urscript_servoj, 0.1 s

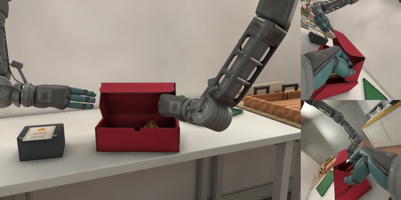R joints 34 32 -104 57 -28 74 110, 162 -127 979, -93 24 -27, 23 97 7, 55, tips 14 12 124, 21 82 125, 4 82 125, -12 82 122. L joints 18 33 -99 61 -33 67 103, 16 107 949, -94 -26 -22, -24 97 -10, 0, tips 16 -37 124, 20 -49 125, 5 -49 123, -13 -46 120. Torso joints 691. Base. Camera 806 370 1145, -89 -39 -22, -40 92 -1
servoj([0.5924, 0.5531, -1.8095, 1.0015, -0.4833, 1.2969, 1.9112]) # right
rq_move(109) # right
set_thumb([0.014, 0.012, 0.124]) # right
set_index([0.021, 0.082, 0.125]) # right
set_middle([0.004, 0.082, 0.125]) # right
set_ring([-0.012, 0.082, 0.122]) # right
servoj([0.3141, 0.5683, -1.7319, 1.0714, -0.5815, 1.1725, 1.8006]) # left
rq_move(255) # left
set_thumb([0.016, -0.037, 0.124]) # left
set_index([0.020, -0.049, 0.125]) # left
set_middle([0.005, -0.049, 0.123]) # left
set_ring([-0.013, -0.046, 0.120]) # left
set_torso([0.691])
set_base([0.000, 0.000, 0.0000])

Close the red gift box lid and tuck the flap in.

servoj([0.7058, 0.5741, -1.8177, 1.1347, -0.5750, 1.3470, 1.8523]) # right
rq_move(107) # right
set_thumb([0.015, 0.011, 0.124]) # right
set_ring([-0.013, 0.083, 0.122]) # right
servoj([0.3139, 0.5679, -1.7325, 1.0715, -0.5823, 1.1720, 1.8004]) # left
set_thumb([0.016, -0.061, 0.114]) # left
set_index([0.020, -0.038, 0.120]) # left
set_middle([0.004, -0.047, 0.122]) # left
set_ring([-0.012, -0.043, 0.119]) # left
set_base([0.000, 0.000, -0.0001])
